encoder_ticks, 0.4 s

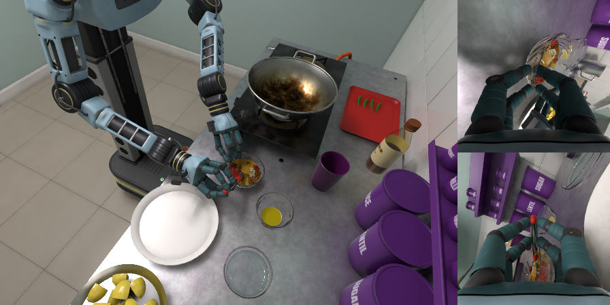R joints -1 17 -3 80 -138 -13 -47, 608 -345 80, 100 -9 1, -3 -40 -92, 4, tips 19 -10 130, 19 10 131, -19 12 131, -19 -9 130. L joints 58 -19 -88 40 -151 35 52, 568 -223 49, 57 -45 -69, 62 -31 72, 0, tips 18 7 131, 19 -10 131, -19 -7 130, -19 10 131. Torso joints 739. Camera 725 -671 668, -22 58 -79, 90 43 6
2036,2244,2013,2964,474,1901,1509,4,19,-10,130,19,10,131,-19,12,131,-19,-9,130,2706,1837,1043,2504,330,2443,2636,0,18,7,131,19,-10,131,-19,-7,130,-19,10,131,739

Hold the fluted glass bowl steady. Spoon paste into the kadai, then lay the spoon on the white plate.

2036,2312,1973,2960,598,1875,1711,0,19,7,122,19,-16,115,-19,-15,115,-19,16,116,2705,1838,1042,2507,325,2442,2640,0,19,-2,127,19,4,125,-19,5,124,-19,-3,125,739
